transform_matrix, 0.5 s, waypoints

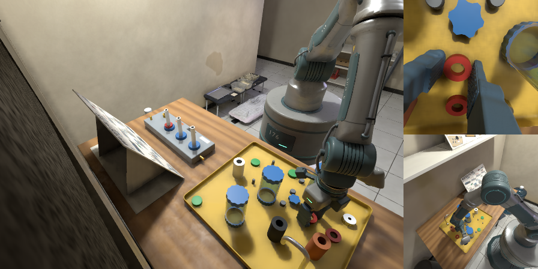R 435 295 16, -8 2 -100, -96 26 9, 34. Base. Camera 857 328 569, -47 -61 -64, -77 63 -4
matrix: -0.259 -0.962 -0.084 0.435 -0.966 0.258 0.018 0.295 0.004 0.086 -0.996 0.016; gripper: 0.034
base: 0.000 0.000 0.000

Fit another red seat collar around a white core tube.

matrix: -0.259 -0.962 -0.084 0.438 -0.966 0.258 0.018 0.281 0.004 0.086 -0.996 0.089; gripper: 0.000
